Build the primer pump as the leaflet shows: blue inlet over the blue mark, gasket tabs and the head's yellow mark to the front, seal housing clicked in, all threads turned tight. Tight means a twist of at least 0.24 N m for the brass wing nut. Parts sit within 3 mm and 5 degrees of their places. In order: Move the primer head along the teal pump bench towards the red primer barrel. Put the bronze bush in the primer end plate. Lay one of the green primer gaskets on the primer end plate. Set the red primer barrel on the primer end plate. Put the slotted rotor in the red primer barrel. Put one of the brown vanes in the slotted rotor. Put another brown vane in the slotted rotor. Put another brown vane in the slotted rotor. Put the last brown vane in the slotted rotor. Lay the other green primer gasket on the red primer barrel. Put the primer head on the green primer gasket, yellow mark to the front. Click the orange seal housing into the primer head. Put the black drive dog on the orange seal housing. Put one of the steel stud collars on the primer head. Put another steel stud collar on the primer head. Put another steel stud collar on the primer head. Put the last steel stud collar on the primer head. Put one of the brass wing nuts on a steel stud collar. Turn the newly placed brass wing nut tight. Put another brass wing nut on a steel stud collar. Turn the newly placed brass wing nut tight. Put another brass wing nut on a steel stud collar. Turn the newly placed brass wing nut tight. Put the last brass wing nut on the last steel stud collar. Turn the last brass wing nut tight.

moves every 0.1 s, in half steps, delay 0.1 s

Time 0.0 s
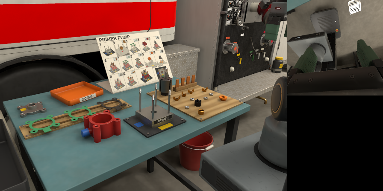C524 R609536453500600500588500547094e588484372

hold
B500500503
B500500511
B500500522
B500500534
R498500500 B500500545
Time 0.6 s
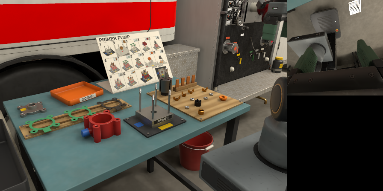C524 R606536454500600500586500551094e588484371

B500500554
B500500561
B500500568
B500500574
B500500578
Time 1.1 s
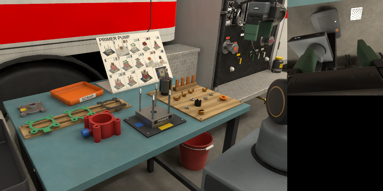C524 R588536453500600500573500568094e588484369

B500500581
B500500583
B500500583
B500500581
B500500577
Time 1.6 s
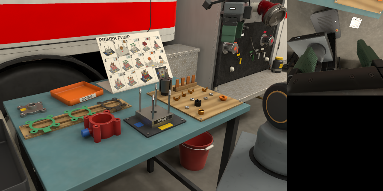C524 R564536447500600500550500587094e589484366

B500500572
B500500566
B500500558
B500500548
B500500538
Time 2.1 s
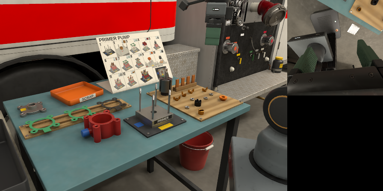C524 R547536436500600500528500596094e590484364

B500500528
B500500517
R502500502 B501500508
B510500510
B525500522
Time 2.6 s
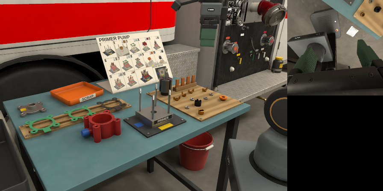C524 R542536432500600500520500598094e591484363

B541501538
R492502499 B551502549
R496500498 B555503552
B552502547
B542502537
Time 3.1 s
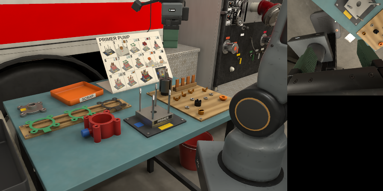C524 R509536426500600500505500600094e571484365

B528501524
hold
R504498502 B503500493
B501500483
B503500472
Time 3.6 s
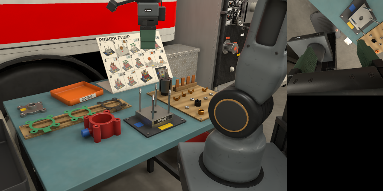C524 R497536423500600500500500600094e559484365

R498502500 B505500462
B507500453
B508500445
B509500437
R500500502 B510500430
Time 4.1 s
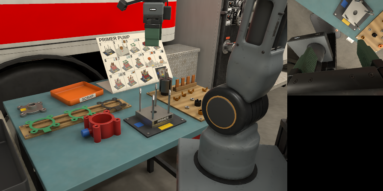C524 R503536433500600500516500599094e555484366

B511500424
B512499419
B513499416
B513499416
B512499416
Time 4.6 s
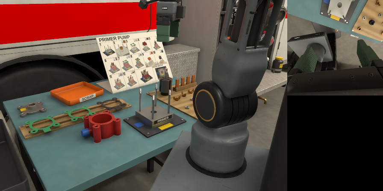C524 R516536449500600500543500590094e547484370

B512499418
B511499421
R500500500 B511499425
B510499431
B510500439
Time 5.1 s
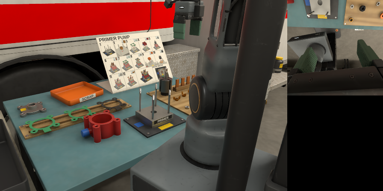C524 R534536461500600500567500574094e541484376

B508500447
B507500455
B505500465
R498500500 B504500476
B502500487
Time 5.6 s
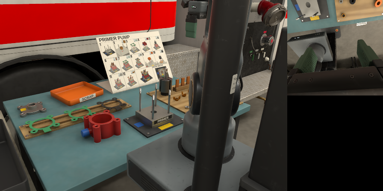C524 R545536465500600499579500562094e538484381

hold
hold
hold
hold
R480508502500508502460 B500500500
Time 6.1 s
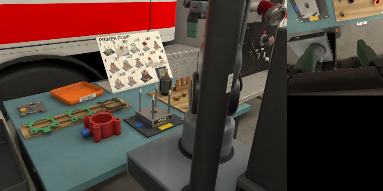C524 R546536465500600500579500561094e538484382

R458518505500516506460
R430530507501528510460
R411538511501536512500
R397542512501540514465
R393542512499542514500
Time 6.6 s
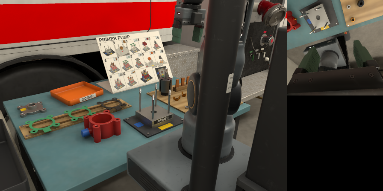C524 R530543467494600501591505542075e539484383

R395542512499542516500
R393544512497542516500
R391544513497542516500
R393544512495542516500
R392544510495542516500
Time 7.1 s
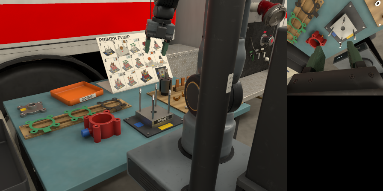C524 R502555471482598504598518505053e540483391

R393544512493542517500
R393544512493542519500
R391544513491540519500
R393542512491540519500
R393542514489540519500
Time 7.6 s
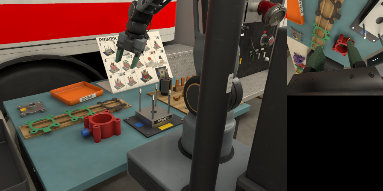C524 R474566473470595506590530468053e532484404

R393542512489540519500
R391544513487540517500
R391544513487540517500
R393542514485538519500
R395542514485538519500
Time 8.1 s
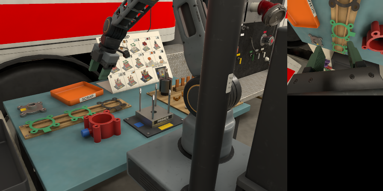C524 R446578477459591509567536435053e518490417

R393542512485538519500
R393542512483538519500
R393542512481538520500
R393542514481536520500
R393542514481534520500
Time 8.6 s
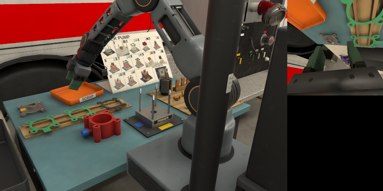C524 R418589480448585511534532412053e501501426

R393542514480534522500
R395542514480534522500
R393542512479534520500
R393542512477534520500
R395540514478532522500
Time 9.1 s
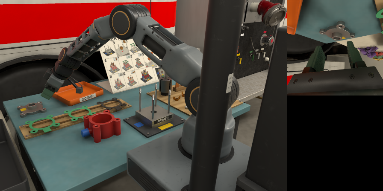C524 R390601483438578513501518402053e484521432

R403538514477530520500
R425528510481524516500
R448520506489516511500
R474508506494508506500
hold
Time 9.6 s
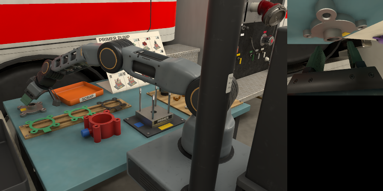C524 R370609485432571515479500402053e473547434

R498498504500500502500
hold
hold
hold
hold
R502510498
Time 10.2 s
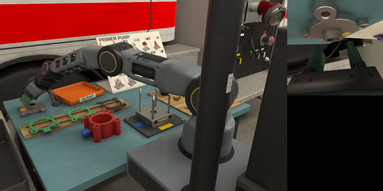C524 R370609486431571515478500402053e473549435

R502522498
R502526498
R500524500
R500514500
hold
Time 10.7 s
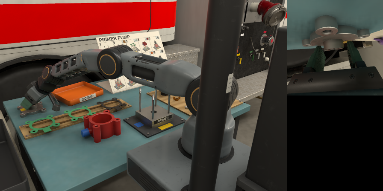C524 R370614485431571515478500402053e473552435

hold
R500500500500500500460
R500500500500500500460
R500500500500500500460
hold
R500500500500500500460
R502500500500500500460
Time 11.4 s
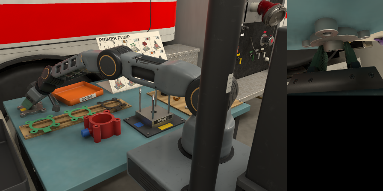C524 R370614485431571515478500402040e473552435

R502498500
R500492500
R502482498
R516466477500496500500
R536456451500494500500
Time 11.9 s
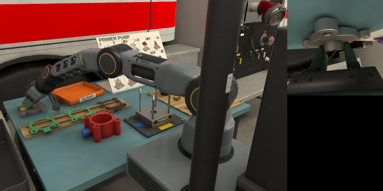C524 R370612485431571515479500402040e473551435

R554458426500492498500
R565470411500490498500
R569484404500486498500
R571494404500486498500
R571500402500486498500
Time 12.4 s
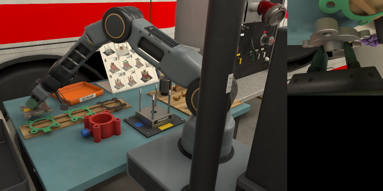C524 R386605464431571509488500401040e480522427

R573502402500484498500
R573500402500482498500
R571500402500480498500
R570500400498478500500
R569502402498476500500
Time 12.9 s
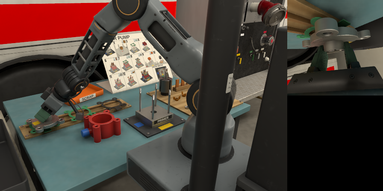C524 R404605439431573499502501400040e489506417

R565510409498472502500
R558520419500468502500
R540528443498470502500
R523530464498476504500
R511520483
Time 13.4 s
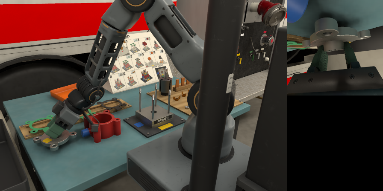C524 R418609419433571481527500404040e493501412

hold
R500498498500498500500
hold
hold
R502504502
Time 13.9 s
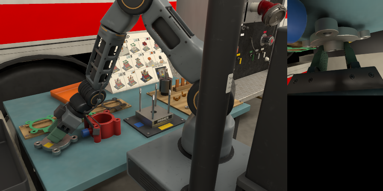C524 R419611418433571479530500405040e491502413

R502508502500500502500
R500514500
R500514500
R500510500
hold
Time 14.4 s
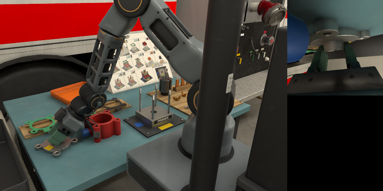C524 R419614418432570478531500405040e490504413

hold
R500504500500500500514
hold
hold
hold
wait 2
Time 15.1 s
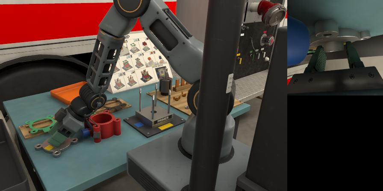C524 R419614418432570478531500405053e489504414

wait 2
R500492500
R500474500
R514458505508496499500
R537450511518486497500
R562450519528474494500
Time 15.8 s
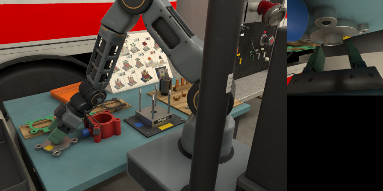C524 R420610418432571479531502405054e493501412

R578456526533466489500
R588462527535462489500
R593462529537460489500
R593464529535458487500
R591464529535456485500
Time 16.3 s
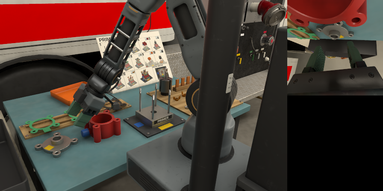C524 R440598424444581482558524422054e512489408

R591464529533456485500
R593462529531454486500
R592462527527452484500
R593464529527452484500
R593464529525452484500
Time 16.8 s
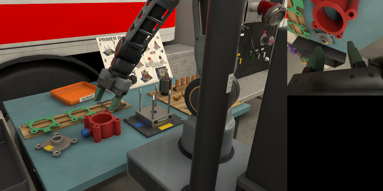C524 R464588431460591487586532461054e531484399

R593462529523452482500
R593462529521450482500
R593462529521450482500
R592462527519450480500
R594460527516448479500
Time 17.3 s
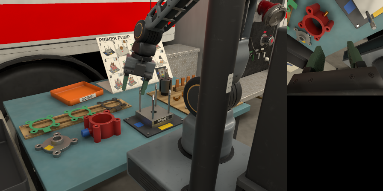C524 R488578439477597493597523508054e544484387

R593460529512448479500
R591462529510450479500
R578466524509456481500
R560474517507466485500
R537484511503478490500
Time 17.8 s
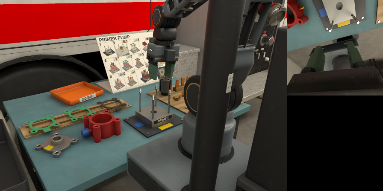C524 R511568445496600499586504551054e548486376

R517494507
hold
R500500500
hold
B500500502
B498500511
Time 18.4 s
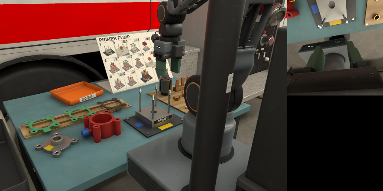C524 R516566447500600500580500559054e547486374

B496500524
B495500537
B493500548
R498500500 B492500558
B490499566
